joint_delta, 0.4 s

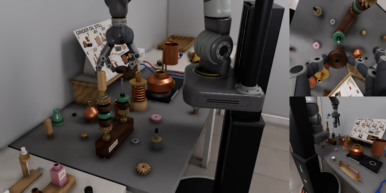R joints -34 0 -31 128 -17 62 -29, 432 21 1091, -1 0 -100, 96 28 -1, 47, tips 0 -37 176, 30 98 176, 0 33 178, -30 98 175. Torso joints 803. Base. Camera 166 1052 1477, 14 -88 -44, -99 -16 0

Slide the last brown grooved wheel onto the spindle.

R476499531510502489556485t500513497i500500500m500482495r500500500 B500500500
